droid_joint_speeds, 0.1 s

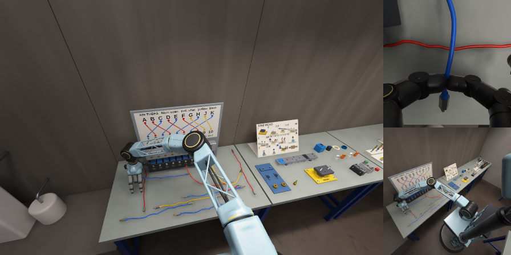R joints -5 84 62 68 -73 67 -111, 752 469 72, 1 1 -100, -100 1 -1, 0, tips 0 -12 157, 30 95 177, 0 6 158, -30 94 177. Torso joints 691. Base. Head -9 36. Camera 27 191 1009, 80 -12 -58, -15 -99 0

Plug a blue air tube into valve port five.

[0.19, -0.34, 0.21, 0.62, 0.09, 0.05, 0.73, 1.00, 0.000, 0.000, 0.000, 0.000, 0.000, 0.000, 0.000, 0.000, 0.000, 0.000, 0.000, 0.000, -0.015, 0.000, 0.000, 0.00, 0.00, 0.00]
